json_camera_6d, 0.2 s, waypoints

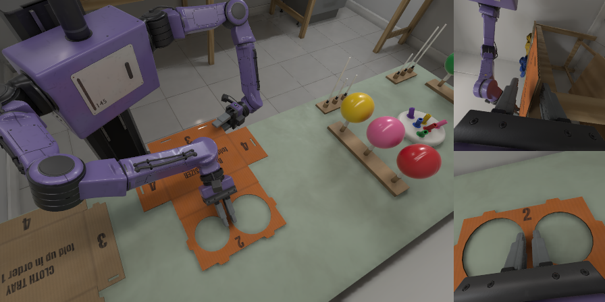R 6 201 705, 34 93 15, -88 37 -29, 15. L -40 -86 924, -70 57 -43, -3 57 82, 40. Base. Camera 714, 3 -57 -82
{"right": {"position": [0.006, 0.201, 0.705], "rotation": [0.327, 0.034, -0.944, -0.883, 0.367, -0.293], "gripper": 0.015}, "left": {"position": [-0.040, -0.086, 0.924], "rotation": [-0.715, -0.585, 0.382, -0.031, 0.573, 0.819], "gripper": 0.040}, "base": [0.000, 0.000, 0.000]}

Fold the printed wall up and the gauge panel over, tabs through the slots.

{"right": {"position": [0.006, 0.201, 0.705], "rotation": [0.328, 0.033, -0.944, -0.883, 0.367, -0.294], "gripper": 0.010}, "left": {"position": [-0.041, -0.086, 0.925], "rotation": [-0.715, -0.585, 0.382, -0.030, 0.573, 0.819], "gripper": 0.009}, "base": [0.000, 0.000, 0.000]}
